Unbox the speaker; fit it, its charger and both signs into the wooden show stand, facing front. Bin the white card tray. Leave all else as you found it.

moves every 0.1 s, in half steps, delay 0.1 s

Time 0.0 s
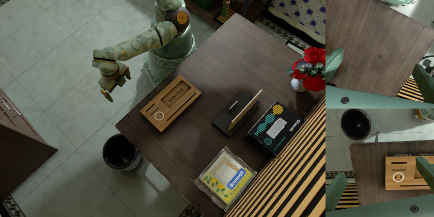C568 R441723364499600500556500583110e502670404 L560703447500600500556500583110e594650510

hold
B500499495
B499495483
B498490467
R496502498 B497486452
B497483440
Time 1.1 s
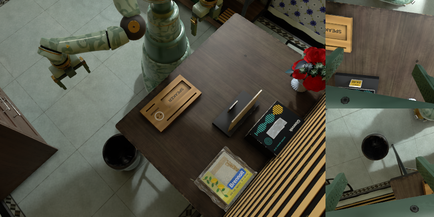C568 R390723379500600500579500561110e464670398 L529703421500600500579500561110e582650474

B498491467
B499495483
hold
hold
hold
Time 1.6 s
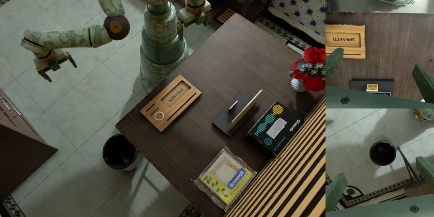C568 R378723386500600500584500554110e450669399 L520703416500600500584500554110e575650462

hold
hold
hold
hold
L539520502495496496500
L576542503490492492500
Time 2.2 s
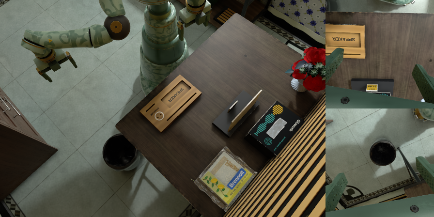C568 R378723386499600500584500554110e450670399 L520703416501600500584500554110e577651463

L594552504488490491500
L595550503488490491500
L593548503487490489500
L590548502487492489500
L591550504487492489500
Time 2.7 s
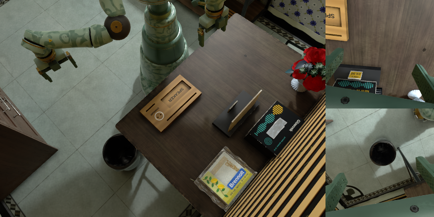C568 R378723386499600500584500554110e450670399 L543715417509599490579499561110e586656476

L593550503488490491500
L594550504488490491500
L591548504487490489500
L591548504487490489500
L586544504489492490500
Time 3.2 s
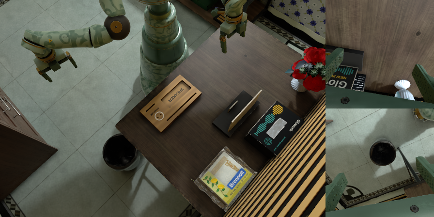C568 R378723386499600500584500554110e450670399 L570730418520596479573500568110e593661492

L555528502491494493500
L519508500496498498500
hold
hold
hold
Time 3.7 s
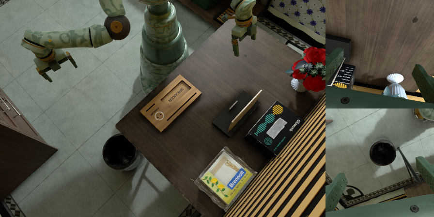C568 R378723386499600500584500554110e450670399 L579735418524594476571500571110e594662494

L498500501
hold
L497500502
hold
hold
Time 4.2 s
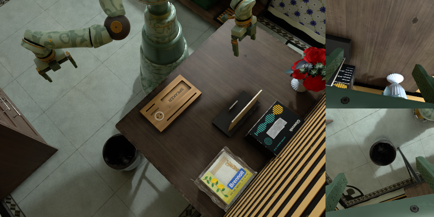C568 R378723386499600500584500554110e450670399 L579735418524594476571500571110e594662494

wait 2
R497498502501498502500
R490496503503496505500
R485492507508492509500e499510510
R482490509510488513500e500516516
R476486507512484516500e500520519
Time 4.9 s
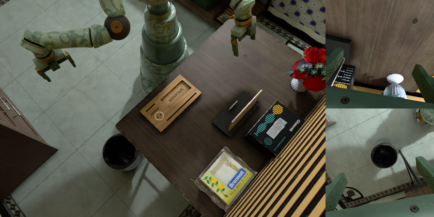C568 R376721387494600504581502558110e450671401 L579735418524594476571500571110e594662494

R472482508517480520500e499522522
R468478510519478524500e499526529
R467474508521474527500e497530534
R468470505525470530500e498532539
R471468501528466532500e496532544
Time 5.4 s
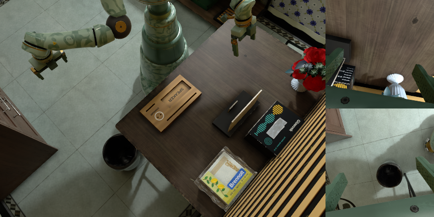C568 R368716389472594517566506574110e449678409 L579735418524594476571500571110e594662494

R474464495531464535500e495534550
R480462486532460537500e495536554
R488458479532456537500e492536556
R498456469534452538500e489532560
R509456457535446539500e486530562
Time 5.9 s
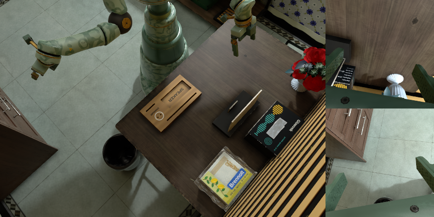C568 R363705385435572525533498594110e447687423 L579735418524594476571500571110e594662494

R523458444538442540500e481528562
R537462433538438540500e478524560
R552466424538434540500e473520556
R574472418540430539500e470518555
R594482420544428542500e466514553
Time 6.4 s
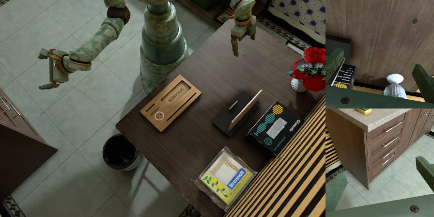C568 R373695368407537498484466593110e441693438 L579735418524594476571500571110e594662494

R617496427545426543500e465512554
R637514441547424544500e462510558
R656530457550422549500e459506560
R677538473550416556500e458502558 L500498500
R708530478543406568500
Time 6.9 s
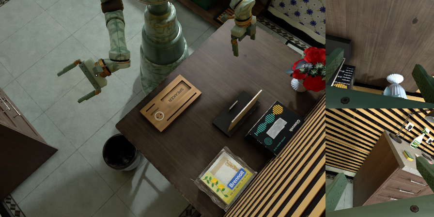C568 R410698352418511444460419543110e432695453 L579735418524594476571500571110e594662494

R739502471524398574500
R756470463501396567500e479498492
R749446465484400554500e492500467
R738436476477406544500e501498451
R726440495476410538500e503496440
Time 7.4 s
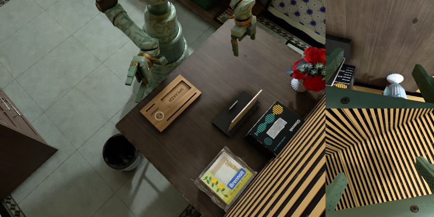C568 R474694344493486401495401515110e429695450 L579735418524594476571500571110e594662494

R715450516477412535500e505492434
R702466537480414537500e507490430
R687482556486416539500e509486429
R669494571489420539500e512482427
R652504586491422540500
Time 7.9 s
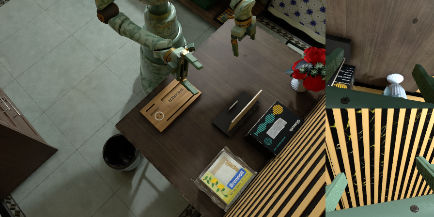C568 R528686354569482430509406533110e433692434 L579735418524594476571500571110e594662494

R634512599497426542500
R615516610501428544500e524466420
R594518618504432546500e525456413
R567524619505438551500e525448410
R536534611505444555500e526442412
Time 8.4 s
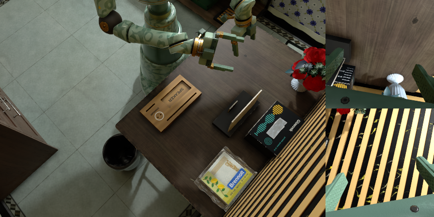C568 R560691383598516487521412543110e440683414 L579735418524594476571500571110e594662494

R506544592503454559500e523438418
R480552568498464562500e521434427
R457560542493474562500e519436435
R440564517488482561500e515440444
R429564494483488557500e510444454
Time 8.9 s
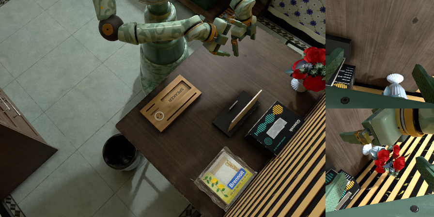C568 R557706404574565517548432555110e445669397 L579735418524594476571500571110e594662494

R424560478481494554500e508450463
R422558467479496550500e508458470
R422552463477498544500e504466476
R426544458477500539500e502470480
R430536458478500534500e502476485
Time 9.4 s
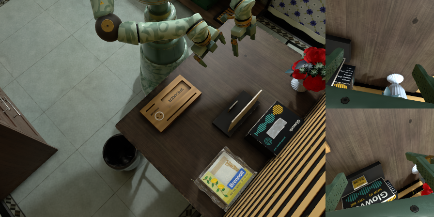C568 R537723398537593504567470568110e446659390 L579735418524594476571500571110e594662494

R440528462480498528500e501482490
R450522467484498524500e502486492
R460518475486500520500e503488493
R470510481489500513500
R481504488493500509500
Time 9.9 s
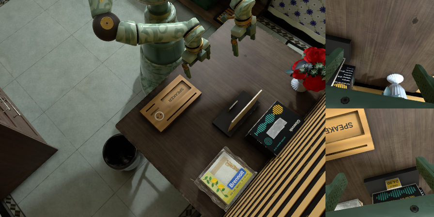C568 R523730389515598489571497571110e445655388 L579735418524594476571500571110e594662494

hold
R497500499
hold
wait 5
R500498500e500504496 Le504506500
Re498506492 Le507510500
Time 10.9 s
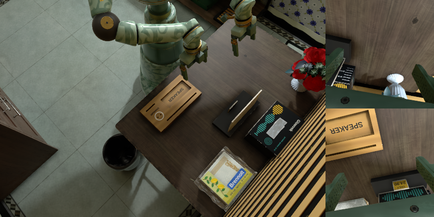C568 R521730388512598488571500571110e445655387 L579735418524594476571500571110e594662494

Re498508492 L500498500e507512500
Re499508494 Le507510500
R499498503e498510492 Le507512500
Re498512492 L498498501e509514499
Re498514489 Le510516501
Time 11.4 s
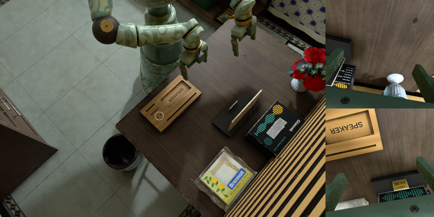C568 R521730388512598488571500571110e445658385 L579735418524594476571500571110e596666494

R500498500e498514489 Le512518500
R500498500e498514489 Le512518500
Re500516488 Le511520498
Re499518487 Le512522497
Re499518487 L500498500e514522496
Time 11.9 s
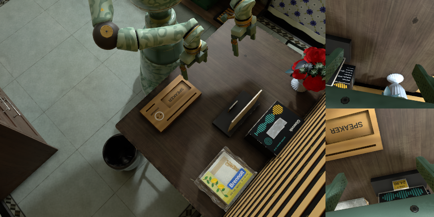C568 R521730388512598488571500571110e444662382 L579735418524594476571500571110e599671494

Re501518486 Le514524496
Re501518486 Le514524496
Re501520486 Le513524495
Re501518486 Le513524495
Re502518485 Le515524493
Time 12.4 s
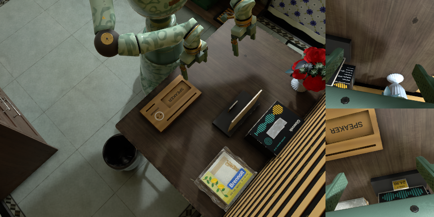C568 R521730388512598488571500571110e444668378 L579735418524594476571500571110e603678493

Re502518485 L499498503e515524493
Re502518485 Le514524492
R498498501e502516485 Le514522489
Re504516484 Le514522489
Re505516485 Le514522489
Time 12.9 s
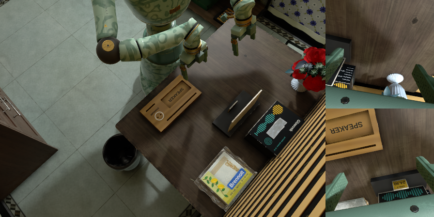C568 R521730388512598488571500571110e445672374 L579735418524594476571500571110e607684491

Re505516485 Le513520487
Re505516485 Le513520487
Re505516485 Le513518487
Re505514485 Le513516487
Re505512485 Le513516487
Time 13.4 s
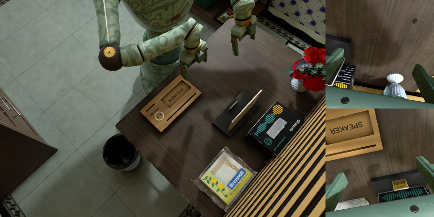C568 R521730388513598488571500571110e446677370 L579735418524594476571500571110e611689488

Re506512487 Le512516486
Re506512487 Le512514486
Re506512487 Le512512486
Re506512487 Le514512485
Re508512486 Le514512485
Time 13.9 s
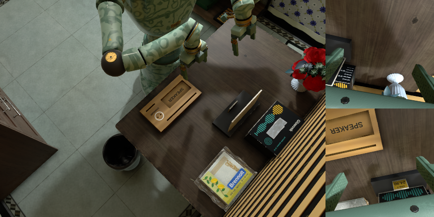C568 R521730388512598488571500571110e448680367 L579735418524594476571500571110e614693484

Re508512486 Le514512485
Re508510486 Le514510485
R499500503e508510486 L499500503e513508483
Re508512486 Le513508483
R500500500e509512488 Le513508483
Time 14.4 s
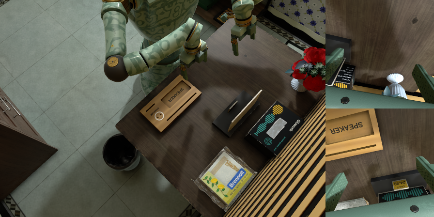C568 R521730388513598488571500571110e450683363 L579735418524594476570500571110e618696480

Re507508489 L500500500e510506485
R498500501e505508492 Le509504488
Re505506492 L498500501e505504490
Re506506494 Le505504490
Re506506494 Le505504492
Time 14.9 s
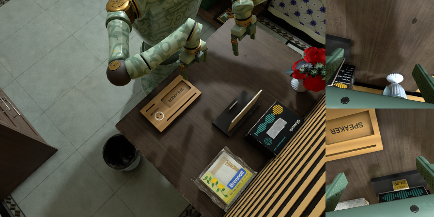C568 R521730388512598488571500571110e451685361 L579735418524594476570500571110e620697477

R500502500e504506495 L500502500e505504492
Re504506495 Le503504493
hold
Re503502498 Le502502496
hold
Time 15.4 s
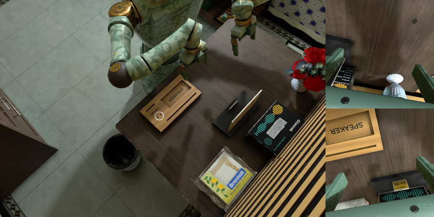C568 R521730388512598488571500571110e452686360 L579735418524594476570500571110e621697475

hold
hold
hold
hold
hold
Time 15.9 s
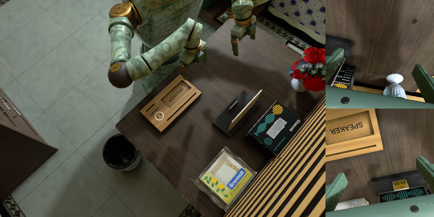C568 R521730388512598488571500571110e452686359 L579735418524594476570500571110e621698475

R531520481
R560538464
R575548455
R574548453e555556502
R573546454
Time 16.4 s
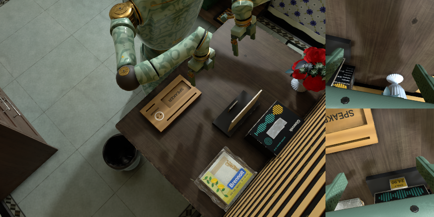C568 R533738380512599488571500571110e462695359 L579735418524594476570500571110e622698475

R573546454
R575544455
R574544453
R572544450
R572542445
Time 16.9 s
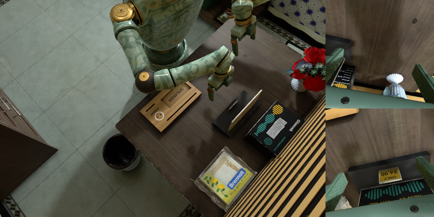C568 R551749369511599488571500571110e474704363 L579735418524594476570500571110e622698475

R572536441
R563530441
R538518463
R512506486
R501498497
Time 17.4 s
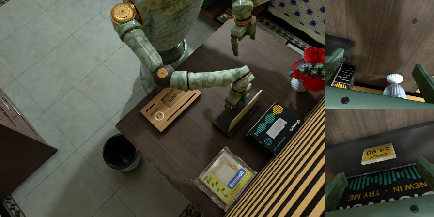C568 R567758355512599488571500571110e489710371 L579735418524594476570500571110e622698475

hold
R503504501
R504534500
R507560496
R505558497
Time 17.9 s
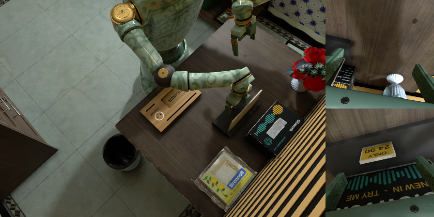C568 R568763355512599488571500571110e490714372 L579735418524594476570500571110e622698475

R502538499
R500526500
R497522499
R490516495
R477508486 L499500498
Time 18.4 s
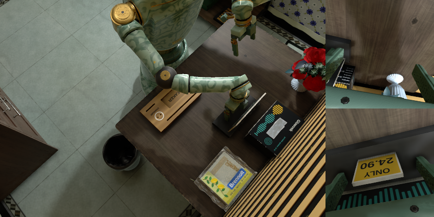C568 R568772354512598488571500571110e490718373 L579735418524594476570500571110e622698475

R454508467 L502500487498500497500
R433508451 L502500473497500495500
R424508443 L501500467494500494500
R421508442 L502500468494500494500
R421506442 L505498469494500494500
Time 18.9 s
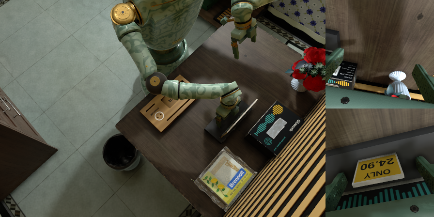C568 R555772344513598487570500571110e475719365 L579736413527592473570500571110e620699471

R421506442 L504498467494500494500
R422506444 L501500467494500494500
R422506444 L502500468494500494500
R421506442 L504498467494500494500e491516482
R422506444 L502498468494500494500
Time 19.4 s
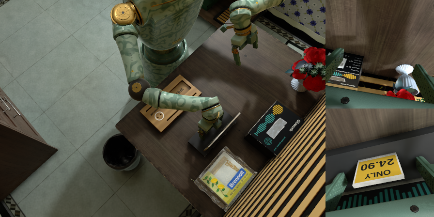C568 R535772330513598488570500571110e458720361 L581736404532589469570500571110e618701466

R422506444 L502500468494500494500
R421506442 L502500468494502494500
R421506442 L504500467494502494500
R427506448 L502498468494500494500
R453506468 L503498470494500494500
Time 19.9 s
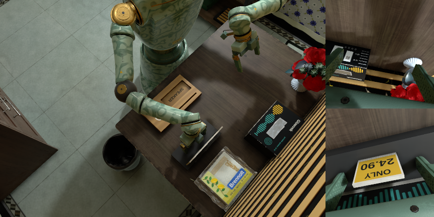C568 R515772315513598488570500571110e446720360 L582736396536586464571500571110e615703461

R478500487 L503500470494500494500
R495464499 L505500469492500495500
R495422503 L502500468492500495500
R489406521503500498500 L500496469494500494500e487518482
R479420543506498499500 L501498471494500494500
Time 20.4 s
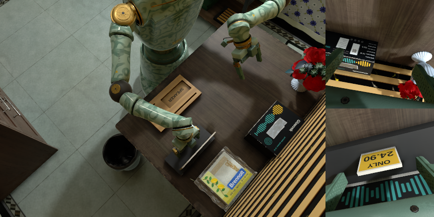C568 R511761313513598488571500571110e442714359 L583736387541582460571500571110e612707456

R469444565511498498500 L502500468494500494500
R464462584515500498460 L503498470493500492500
R472470596518500499460 L503498470493500492500
R491470601518498499460 L503500470494500494500
R519472598517498497480 L503500470494500494500
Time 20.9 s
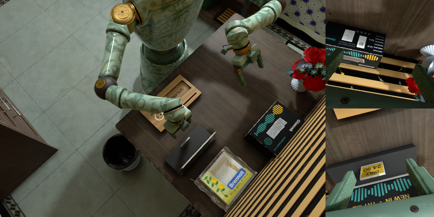C568 R504749333515599498570491571070e429708360 L583736379545577456570499571110e608710452

R542476594519498496500 L503498470492500495500
R555478588518498499500 L503498470492502495500
R561478587518498499500 L503500470494500494500
R563478586517498497500 L503498470494500494500
R559480579514498496500 L501498471494500494500
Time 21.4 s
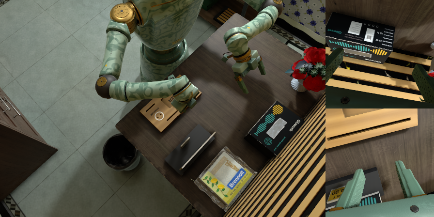C568 R516742357517598513569479570050e438704358 L585736370549573452570499571110e604713448

R537486550508500498500 L500498484
hold
R499498503502500499500
L500498500
hold
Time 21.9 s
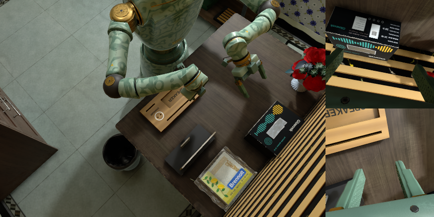C568 R523740365518597518568474569050e442703358 L585736367550571450570499571110e603713447

L504502495
L520510463
L537520426
L546526409
L548524406
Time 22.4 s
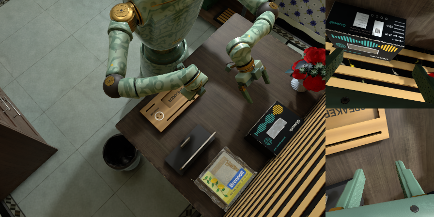C568 R523740365518597518568474569050e442703358 L590739356551571451570499571110e598715443

L548522406
L548524408496502500500
L540530420
L534532436
L521530462
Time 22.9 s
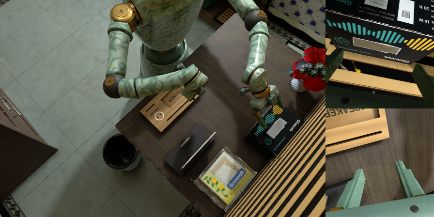C568 R523740365518597518568474569050e442703358 L603747333550571451570500571110e581711431

L507528484
L502530496
L500530500
L500518500
hold
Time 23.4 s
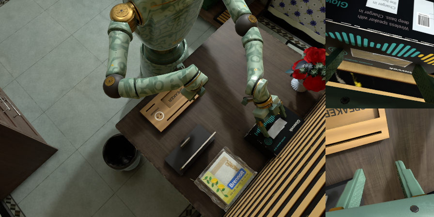C568 R523740365518597518568474569050e442703358 L605754330551570450571499571110e576713429

L498508501
hold
hold
L494510517504500507500
L488512538509500511500e551512523
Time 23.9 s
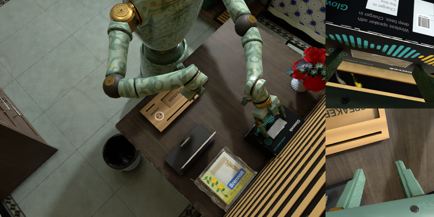C568 R522740365518597518568474569050e442703358 L604754330551570450571499570110e578714430

L484512563510498513500e573520540
L480512584510498513500e580528552
L481512593510500513500e576530557
L482512595510500513500e566526556
L486512593511498514500
